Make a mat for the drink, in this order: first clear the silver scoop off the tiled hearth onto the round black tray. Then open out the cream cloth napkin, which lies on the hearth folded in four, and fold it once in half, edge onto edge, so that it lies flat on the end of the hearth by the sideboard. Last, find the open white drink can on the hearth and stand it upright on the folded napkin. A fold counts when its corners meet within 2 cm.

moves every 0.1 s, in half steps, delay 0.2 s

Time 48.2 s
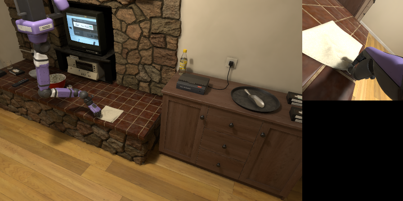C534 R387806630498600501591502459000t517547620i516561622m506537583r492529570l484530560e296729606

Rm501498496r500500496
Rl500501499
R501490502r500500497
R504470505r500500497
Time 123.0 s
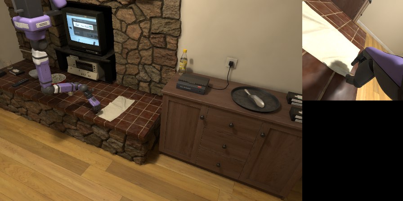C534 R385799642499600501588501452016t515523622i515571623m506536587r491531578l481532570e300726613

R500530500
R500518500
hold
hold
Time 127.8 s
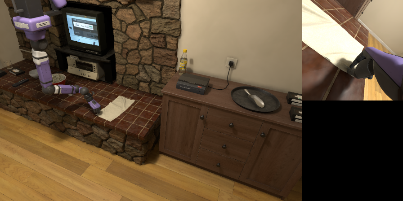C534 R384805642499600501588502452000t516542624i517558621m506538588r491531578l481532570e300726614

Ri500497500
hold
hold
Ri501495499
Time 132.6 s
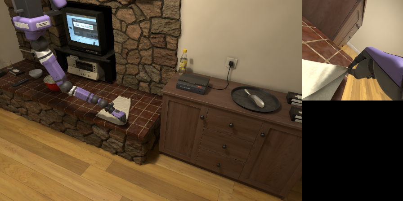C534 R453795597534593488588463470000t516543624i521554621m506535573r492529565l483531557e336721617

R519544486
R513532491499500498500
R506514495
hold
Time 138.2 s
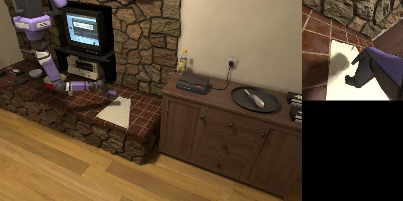C534 R415789676498600499586502550021t515520622i515575623m507537587r492532578l482532570e320725624

R488500507 B501493500
R485500506 B501492500
R484500509 B500491500
R485500506 B500491500
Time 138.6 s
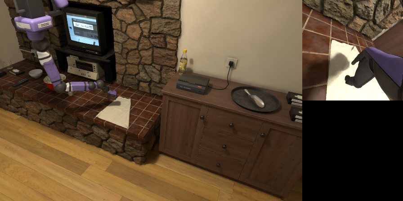C534 R415790676498600499586502551021t515520622i515575623m507537587r492532578l482532570e321725623

R483500507 B500490500
R479500512 B500489500
R479500508 B500488500
R479500508 B501488500
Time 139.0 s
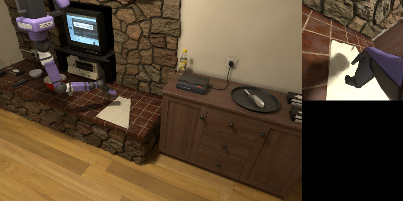C534 R415789676498600499586502550021t515520622i515575623m507537587r492532578l482532570e322726621

R477500512 B501488500
R475500513 B500487500
R474500512 B500486500
R473500510 B501485500
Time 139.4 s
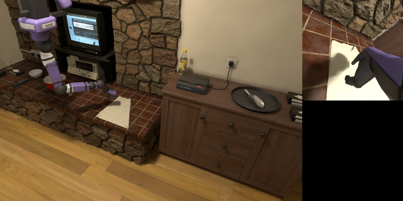C534 R415790676498600499586502551021t515520622i515575623m507537587r492532578l482532570e323726618

R473500514 B501485500
R472500513 B500485501
R471500511 B500484501
R471500514 B500483500
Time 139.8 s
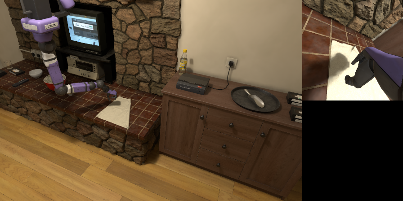C534 R415790676498600499586502550021t515520622i515575623m507537587r492532578l482532570e326726614

R470502517 B501483500
R471500514 B501483500
R469500515 B500483500
R468500514 B500483500
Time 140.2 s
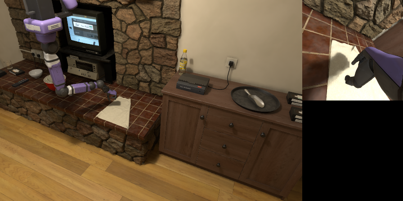C534 R415790676498600499586502551021t515520622i515575623m507537587r492532578l482532570e329726609

R465502513 B501482500
R467500519 B501482500
R470500517 B500482500
R468500514 B500482500
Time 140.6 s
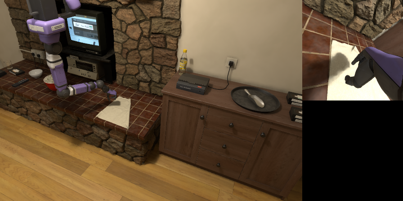C534 R415790676498600499586502551021t515520622i515575623m507537587r492532578l482532570e334726604

R466500515 B501482500
R467500516 B501481500
R466500517 B500481500
R465500513 B500482500
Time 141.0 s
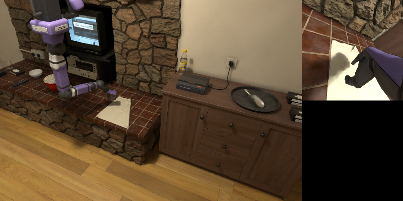C534 R415790676498600499586502551021t515520622i515575623m507537587r492532578l482532570e340726599

R466500515 B501482500
R469500518 B501482500
R469500515 B500482500
R468500514 B500483500
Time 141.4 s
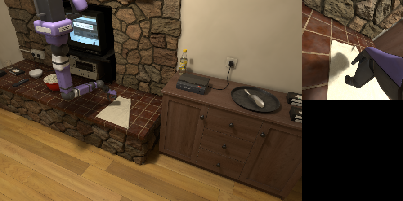C534 R415790676499600499586502551021t515520622i515575623m507537587r492532578l482532570e346726595

R466500515 B501483501
R470500517 B501483501
R471500514 B500483500
R469500512 B500483500
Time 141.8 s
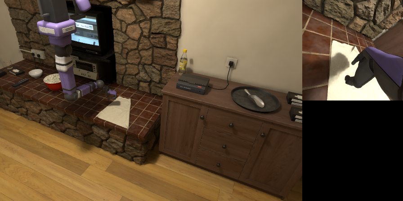C534 R415789676499600499586502551021t515520622i515575623m507537587r492532578l482532570e353726592

R471500514 B501484500
R472500516 B501484500
R472500513 B500485500
R473500510 B500485500
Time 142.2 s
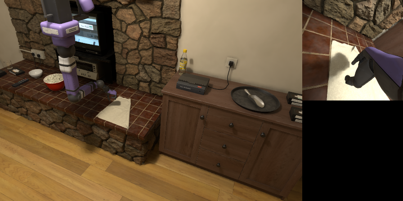C534 R416790676499600499586502551021t515520622i515575623m507537587r492532578l482532570e360726589

R474500512 B500486500
R476500515 B500487500
R475502510 B501487500
R477500509501500502500 B501488500
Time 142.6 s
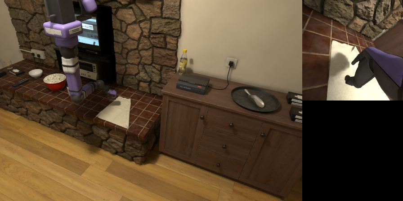C534 R416789676499600499586502551021t515520622i515575623m507537587r492532578l482532570e367726587

R481498511 B500488500
R480500507 B500489500
R480500507 B500490500
R483500510 B500491500
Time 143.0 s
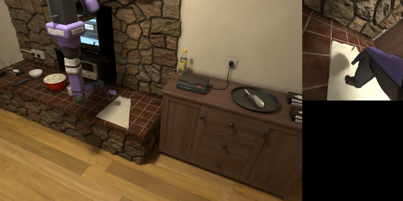C534 R416790676498600499586502551021t515520622i515575623m507537587r492532578l482532570e372726587

R483500507 B500491500
R485500506 B501492500
R488500507 B501493500
R488500507 B500493500
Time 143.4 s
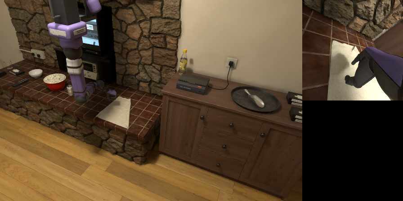C534 R415789676498600499586502551021t515520622i515575623m507537587r492532578l482532570e375726586

R488500504 B499494500
R493500500 B500495500
R494500505 B501496500
R493500507 B500497500
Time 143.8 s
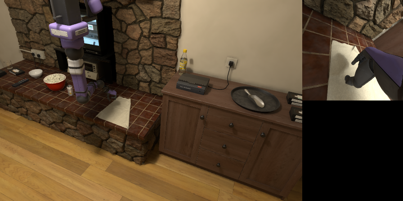C534 R416790675498600499586502551021t515520622i515575623m507537587r492532578l482532570e378726586

B500498500
hold
R500500503
hold
